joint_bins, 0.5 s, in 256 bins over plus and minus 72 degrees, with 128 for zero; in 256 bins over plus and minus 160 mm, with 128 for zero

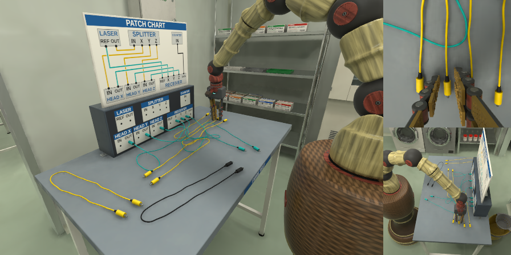R joints 35 32 28 74 -10 44 75, 572 -412 24, -3 -13 -99, 97 -22 0, 25. Torso joints 204. Base. Camera 294 605 418, 36 -84 -40, -92 -39 -2

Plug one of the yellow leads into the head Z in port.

128 128 128 128 128 127 128 0 128 128 128 128
